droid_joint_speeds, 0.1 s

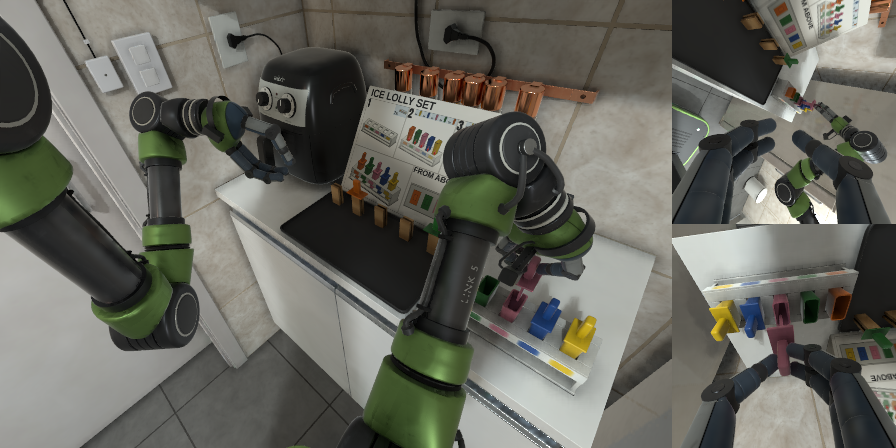R joints -28 25 106 -48 -110 -91, 610 -47 1103, 41 9 -91, -20 98 1, 6, tips 0 -12 145, 12 11 146, -12 11 146. L joints 58 -1 136 104 -99 140, 384 309 1203, 51 -62 -60, 43 -43 80, 17, tips 0 18 145, 12 -17 147, -12 -17 147. Torso joints 698. Base. Camera 218 -169 1489, 36 66 -66, 83 -54 -9

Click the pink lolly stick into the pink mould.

[0.02, -0.21, -0.05, 0.13, 0.22, 0.25, 1.00, 0.000, 0.000, 0.000, 0.000, 0.000, 0.000, 0.000, 0.000, 0.000, 0.00, 0.00, 0.00, 0.00, 0.00, 0.00, 0.86, 0.000, 0.000, 0.000, 0.000, 0.000, 0.000, 0.000, 0.000, 0.000, 0.000, 0.000, 0.000, 0.00]
